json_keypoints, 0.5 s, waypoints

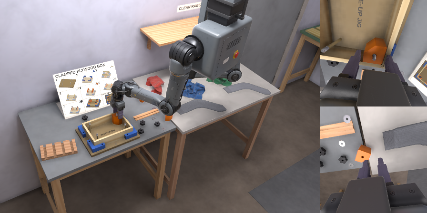R 230 -18 167, 0 0 -100, -23 -97 0, 22. L 414 322 94, 0 1 -100, 97 -25 0, 59. Base. Camera -690 1317 1420, 47 -61 -64, -74 -66 8
{"right": {"points": [229.5, -18.5, 287.2, 234.8, 2.1, 167.2, 225.2, -39.0, 167.1]}, "left": {"points": [414.3, 320.7, 214.4, 452.6, 311.5, 94.3, 375.7, 331.6, 94.6]}, "base": [0.0, 0.0, 0.000]}

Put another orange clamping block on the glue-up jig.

{"right": {"points": [229.5, -18.7, 287.2, 234.8, 1.9, 167.2, 225.2, -39.2, 167.2]}, "left": {"points": [413.6, 321.7, 267.7, 452.0, 311.7, 147.7, 375.1, 331.8, 147.8]}, "base": [0.1, 0.0, 0.000]}
